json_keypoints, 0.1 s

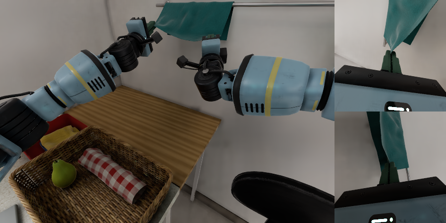R 735 -35 1305, 93 0 36, -36 16 92, 2. L 789 181 1338, 93 -19 31, 29 -12 -95, 2. Base. Head 10 35. Camera 168 15 1392, 81 14 -57, 17 -99 0
{"right": {"points": [623.2, -34.4, 1261.1, 738.9, -36.5, 1294.7, 731.1, -33.0, 1314.7]}, "left": {"points": [676.7, 203.7, 1300.9, 791.8, 180.0, 1327.2, 785.6, 182.5, 1347.9]}, "base": [0.0, 0.0, 0.000], "head": [0.173, 0.610]}

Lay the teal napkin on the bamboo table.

{"right": {"points": [603.6, -26.6, 1279.8, 720.5, -29.2, 1308.7, 714.2, -26.3, 1327.5]}, "left": {"points": [661.0, 211.1, 1326.4, 777.6, 186.1, 1343.0, 773.5, 187.9, 1362.5]}, "base": [0.0, 0.0, 0.001], "head": [0.172, 0.607]}
